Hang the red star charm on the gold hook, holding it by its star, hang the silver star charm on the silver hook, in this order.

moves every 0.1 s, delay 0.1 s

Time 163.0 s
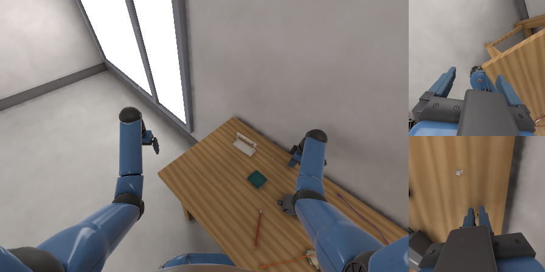C551 R608703370493600506562500579013e575638297 L428677373500600500600500499094e436643297

R499493500503500504500
R500496500
hold
hold
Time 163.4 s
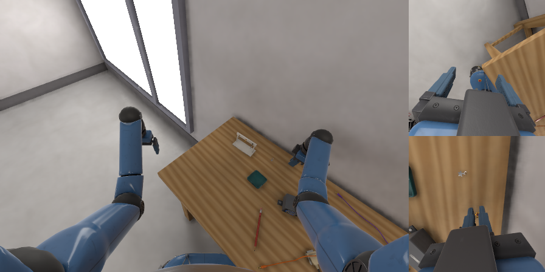C551 R608701370489599509562500579013e575639295 L428677373500600500600500499094e436643297

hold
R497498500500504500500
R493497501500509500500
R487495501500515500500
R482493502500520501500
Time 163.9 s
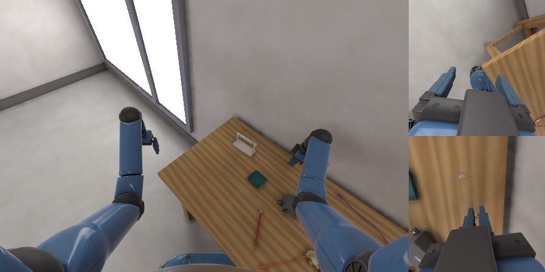C551 R607700370490599510567500575013e574640295 L428677373500600500600500499094e436643297

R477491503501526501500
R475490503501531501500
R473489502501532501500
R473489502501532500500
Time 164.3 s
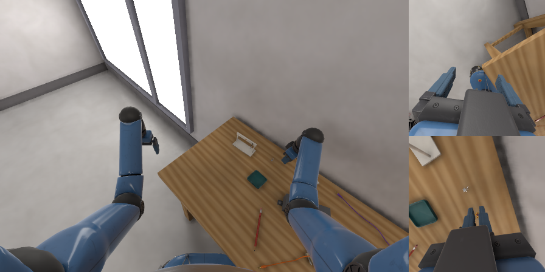C551 R597697372493599514590500544013e568644291 L428677373500600500600500499094e436643297

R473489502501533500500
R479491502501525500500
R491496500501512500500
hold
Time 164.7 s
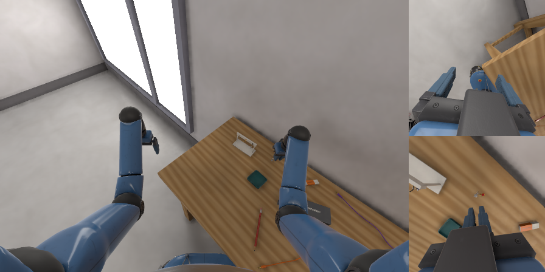C551 R586692373501599517600499501012e562647288 L428677373500600500600500499094e436643297

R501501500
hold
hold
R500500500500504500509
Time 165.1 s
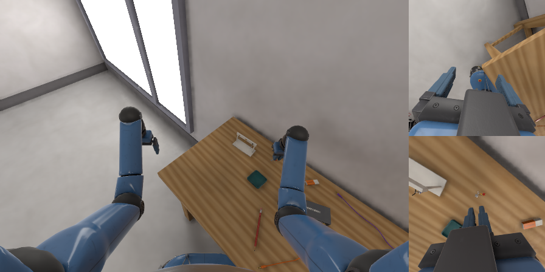C551 R586692373501598518600499498012e561647287 L428677373500600500600500499094e436643297

R501501501499508501500
R503503503498514501500
R505504504498520501500
R506505506497526501500
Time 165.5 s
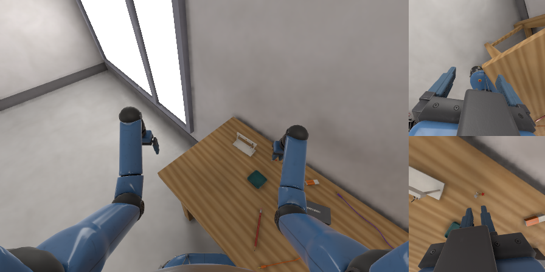C551 R587693373502599516599500485021e562646289 L428677373500600500600500499094e436643297

R506506506497530501500
R506505506497532501500
R506506505497532502500
R506506505497532503500
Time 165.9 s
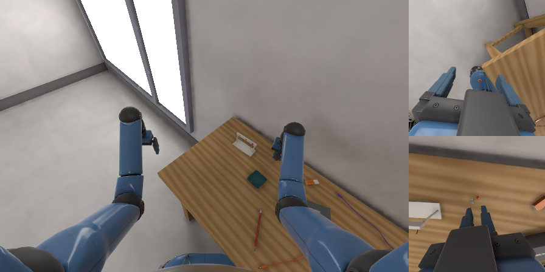C551 R589695376506599509583500445021e563643294 L428677373500600500600500499094e436643297

R507506504497532503500
R506506504498532503500
R505506504499532503500
R504505504499529503500
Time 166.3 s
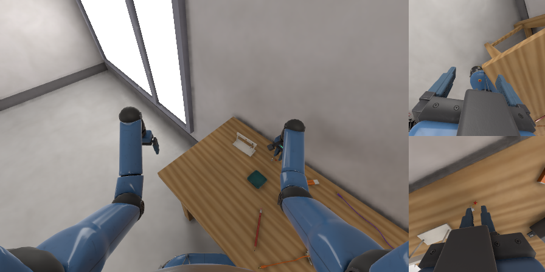C551 R592698378504600502547500412021e565638300 L428677373500600500600500499094e436643297

R504505503499525503500
R503507502500519502500
R502510501500513501500
R501510501500507501500
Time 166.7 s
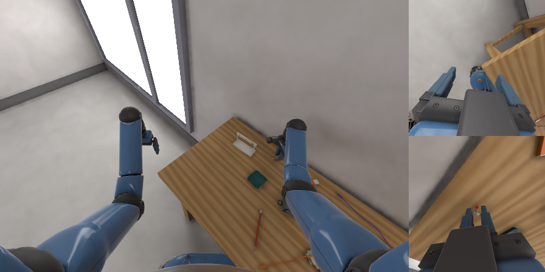C551 R594701379501600500511500401021e568635304 L428677373500600500600500499094e436643297

R500509500
R500506499
hold
hold
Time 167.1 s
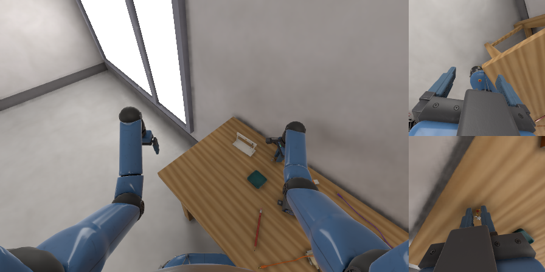C551 R594705379500600500505500400021e569634305 L428677373500600500600500499094e436643297

hold
R499501500500501500500
R500503500500503500500
R500504500500503500500
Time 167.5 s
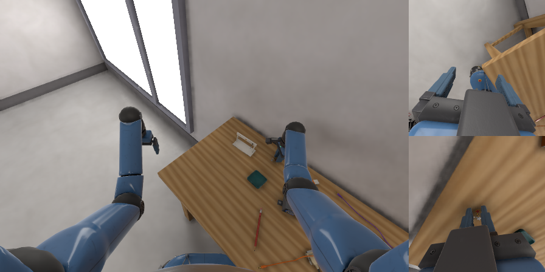C551 R594706379500600500503500400021e569634305 L428677373500600500600500499094e436643297

R500503500
R500503500
R500503500
R500503500
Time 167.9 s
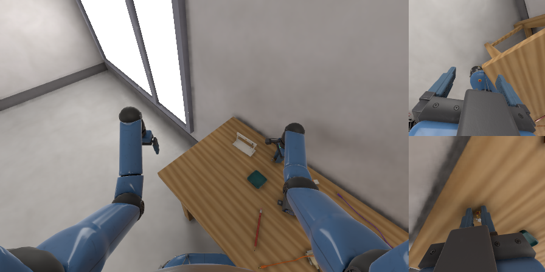C551 R594708379500600500501500400021e569634305 L428677373500600500600500499094e436643297

R500503500
R500503500
R500503500
R500505500
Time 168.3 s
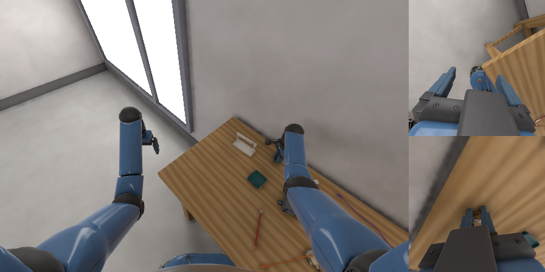C551 R594709380500600500501500400021e569633306 L428677373500600500600500499094e436643297

R500506499
R500500500
hold
hold
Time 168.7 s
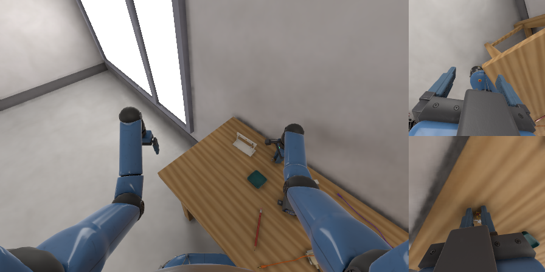C551 R594709380500600500501500400021e569633306 L428677373500600500600500499094e436643297

hold
hold
hold
R500500499500500500491
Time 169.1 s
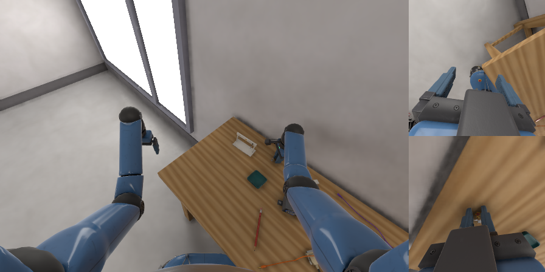C551 R594709380500600500501500400021e569633306 L428677373500600500600500499094e436643297

hold
hold
hold
hold
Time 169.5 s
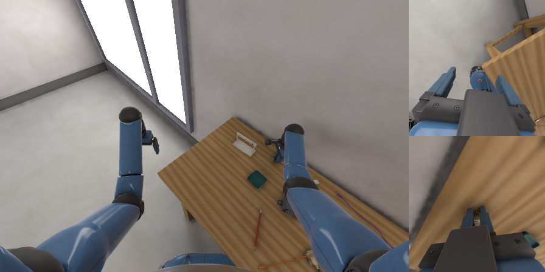C551 R594709379500600500501500400013e569633305 L428677373500600500600500499094e436643297

hold
R500499500
R500497500
R500494500500500498500
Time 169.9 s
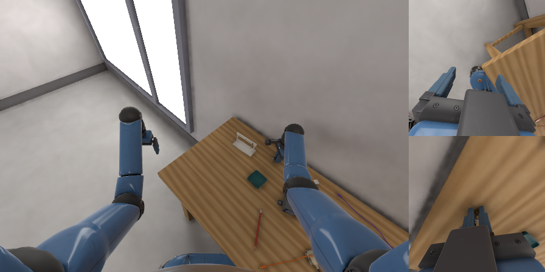C551 R594708379500600500501500400013e569633305 L428677373500600500600500499094e436643297

R500490500500500496500
R500488500500500494500
R500488500500500493500
R500489499500500493500
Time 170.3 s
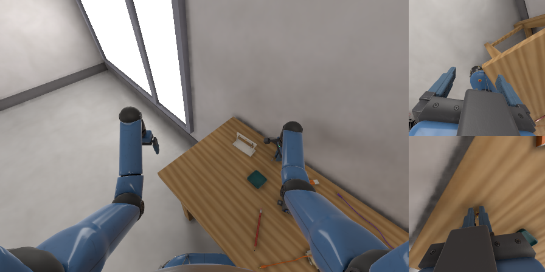C551 R594704379507600500501500400013e567635304 L428677373500600500600500499094e436643297

R500491500501500494500
R500495500
R500498500500500499500
R500499500
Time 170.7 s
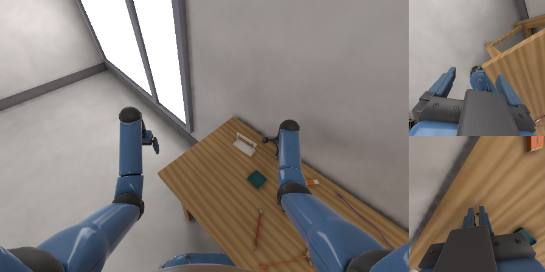C551 R594701379513599501501501400013e564637302 L428677373500600500600500499094e436643297

hold
hold
R495498499500497499500
R490495497500492499500
R481492495500486499500
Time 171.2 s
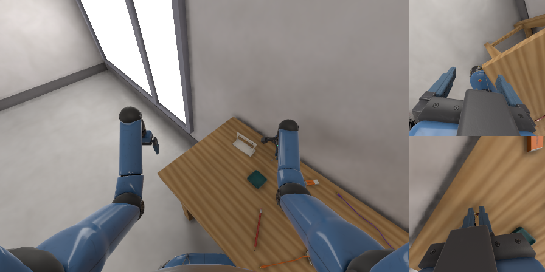C551 R592700379514599501505500400013e564638302 L428677373500600500600500499094e436643297

R472490493500480498500
R464487491500474498500
R459485489501470497500
R456484489502468497500
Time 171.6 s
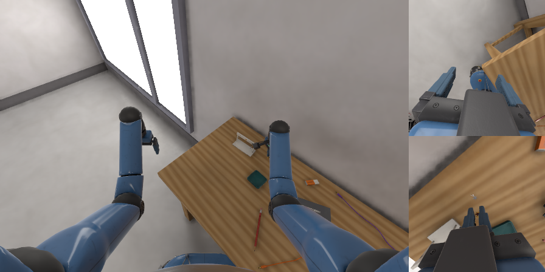C551 R579695376516599507538500407013e558643295 L428677373500600500600500499094e436643297

R454483488502469496500
R454482489507477490500
R456483493514487485500
R465484509519494481500
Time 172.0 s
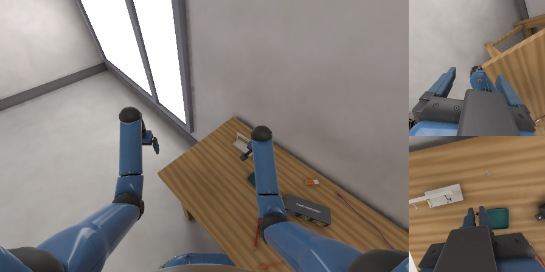C551 R559688372523595522571500429013e549650283 L428677373500600500600500499094e436643297

R475485526522499479500
R483488535522500481500
R488491536519500483500
R491492532516500486500
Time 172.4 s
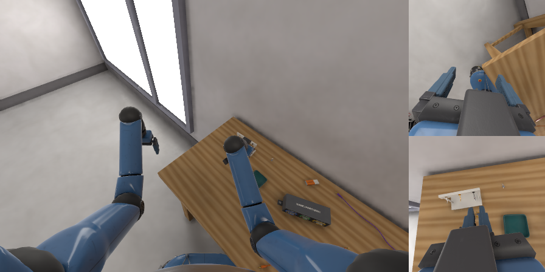C551 R549682383547573549573500431013e542652277 L428677373500600500600500499094e436643297

R493493525513500489500
R495495517509500492500
R497497510505499495500
R499498505503499498500
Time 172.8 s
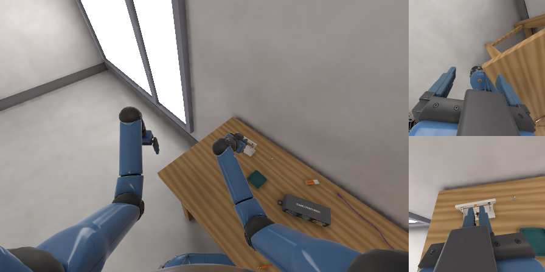C551 R546679392557556560573500431013e538650281 L428677373500600500600500499094e436643297

hold
hold
hold
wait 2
R501501500
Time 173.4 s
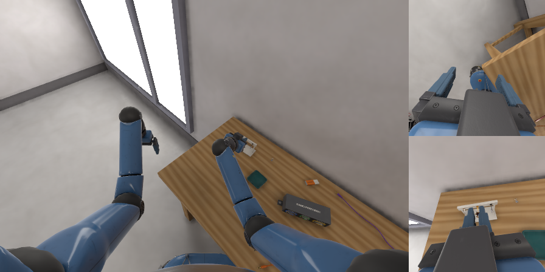C551 R546679393557554561573500432013e538650281 L428677373500600500600500499094e436643297

R501503500
R502506501
R503508502
R503510503
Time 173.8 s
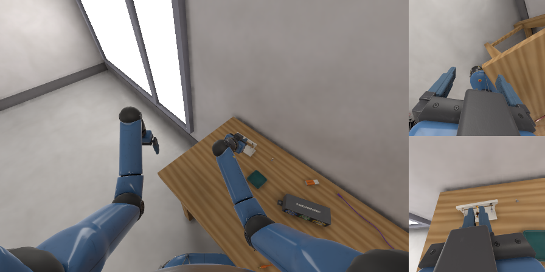C551 R547681394557554561573500432013e538650281 L428677373500600500600500499094e436643297

R503510503
R503507503
R503503503
R503502502
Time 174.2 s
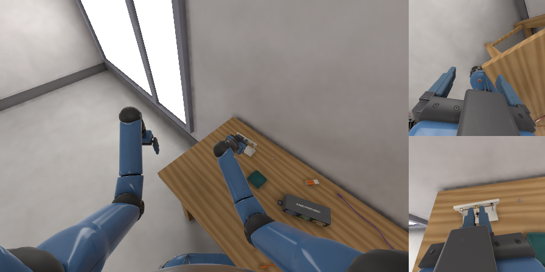C551 R548685395557554561573500432013e538650282 L428677373500600500600500499094e436643297

R502501502
hold
hold
hold
R501499501
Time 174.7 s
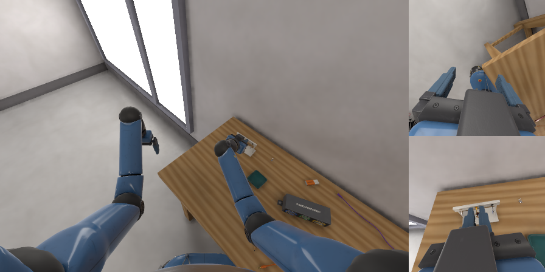C551 R549685396557554561573500432013e538649283 L428677373500600500600500499094e436643297

R503499503
R503499504
R503500503
R502500502
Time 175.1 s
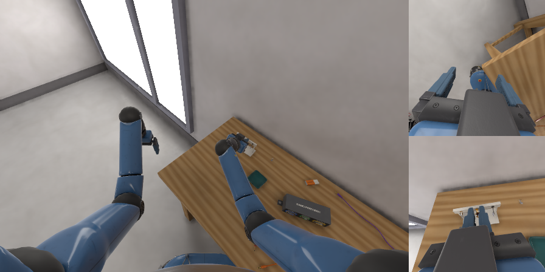C551 R550685397557554561573500432013e538649284 L428677373500600500600500499094e436643297

R502500502
R502500501
R501501501
R501502501
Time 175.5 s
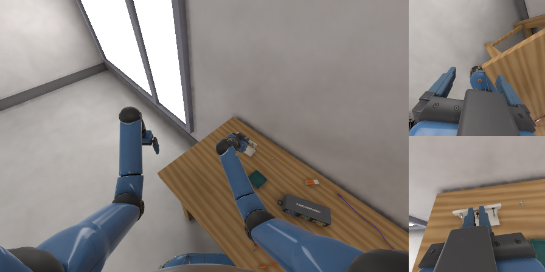C551 R551685398557554561573500432013e538649285 L428677373500600500600500499094e436643297

R501502500
R501502500
R501501500
R501500500
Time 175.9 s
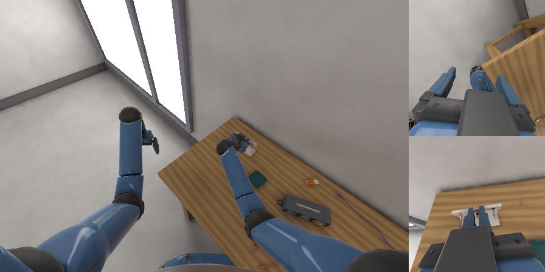C551 R551686398557554561573500432013e538648285 L428677373500600500600500499094e436643297

R501500500
hold
hold
hold
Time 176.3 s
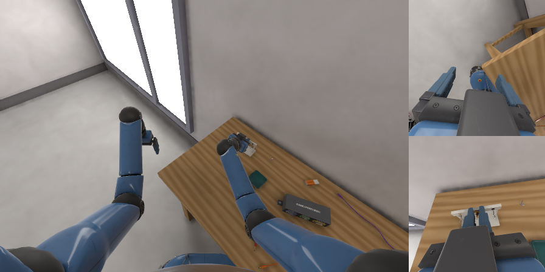C551 R552686398557554561573500432013e539648285 L428677373500600500600500499094e436643297

R500500500500501500500
R500500500500501500508
hold
hold
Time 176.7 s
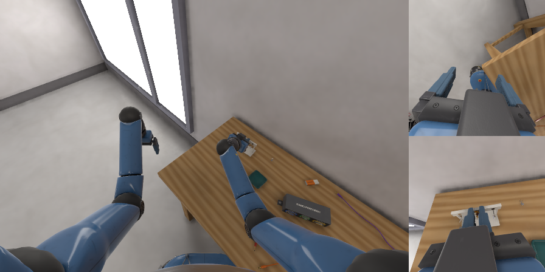C551 R552687398558554561573500431013e538648286 L428677373500600500600500499094e436643297

hold
hold
hold
R499498499
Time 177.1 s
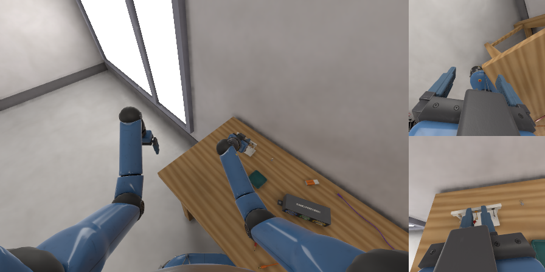C551 R552687398558554561572500431021e538648286 L428677373500600500600500499094e436643297

R496496496
R493493492
R489489487
R486487484
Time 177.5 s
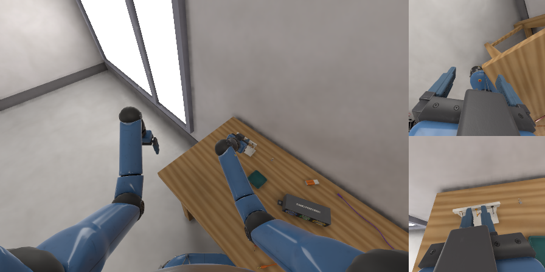C551 R549684396558554561573500431021e538649284 L428677373500600500600500499094e436643297

R486488484
R489491487
R493493492
R496496496
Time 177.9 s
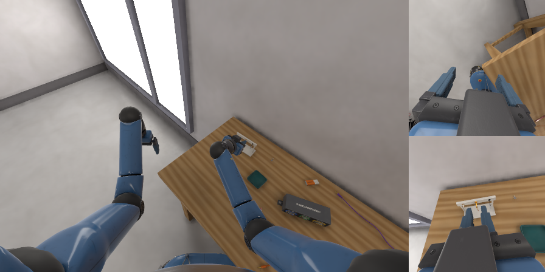C551 R544680390558554561573500431021e537651279 L428677373500600500600500499094e436643297

hold
hold
hold
hold
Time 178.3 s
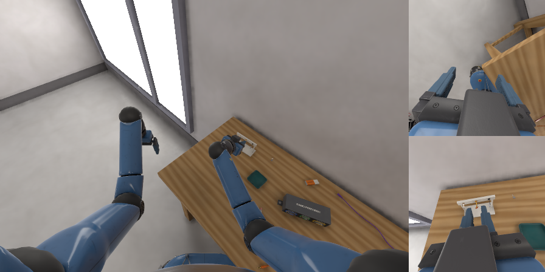C551 R543679389558554561572500431021e537651279 L428677373500600500600500499094e436643297

hold
hold
hold
hold
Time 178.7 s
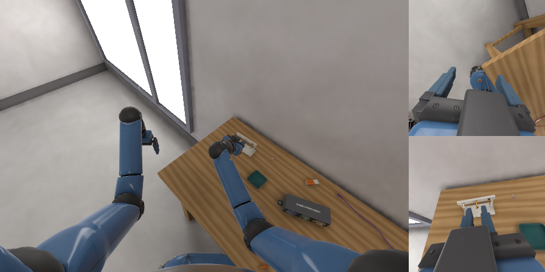C551 R543679389558554561572500431021e537651279 L428677373500600500600500499094e436643297

R500500499500499500500
R501500498499496501500
R501501496498492502500
R502502493496486503500
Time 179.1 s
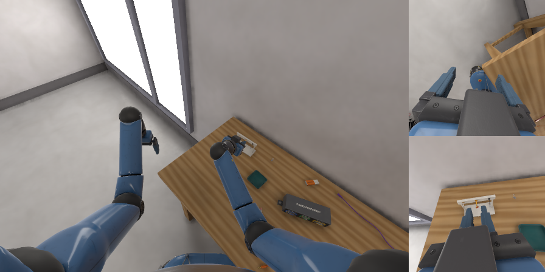C551 R543679389555556563575500434021e538652277 L428677373500600500600500499094e436643297

R503503489494481504500
R503503487492475504500
R503504485491471504500
R503504485490470503500
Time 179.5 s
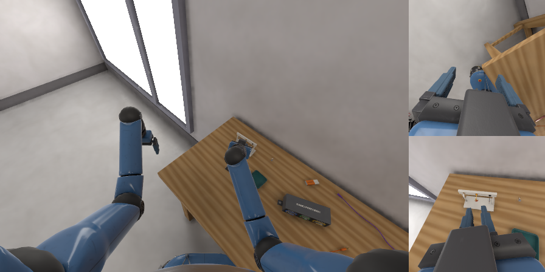C551 R544681383525567570594500467021e545656264 L428677373500600500600500499094e436643297

R503503485490469502500
R502503485490468501500
R503505485489468500500
R504505487489469498500
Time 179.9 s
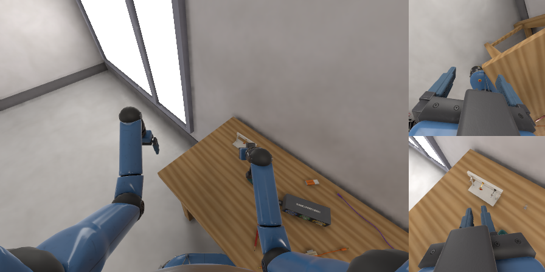C551 R546682377495576565600500508021e548656261 L428677373500600500600500499094e436643297

R506506489490469497500
R509507491490469495500
R512508492490469494500
R514508495491469493500
